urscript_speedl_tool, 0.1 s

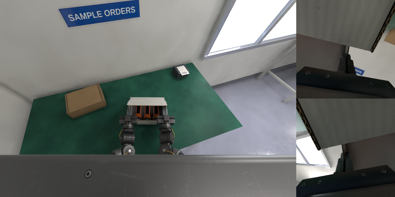R 114 693 373, 2 -4 100, -100 -2 2, 2. L -127 693 371, -2 -4 100, -100 2 -2, 2. Base. Head 0 57. Camera 840, 0 84 54, 100 0 0

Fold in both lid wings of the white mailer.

speedl(in_tool([0.000, 0.000, 0.000, 0.00, 0.00, 0.00]), a=5) # right
rq_move(255) # right
speedl(in_tool([0.000, 0.000, 0.000, 0.00, 0.00, 0.00]), a=5) # left
rq_move(254) # left
set_base([0.000, 0.000, 0.00])
set_head([0.00, 0.00])
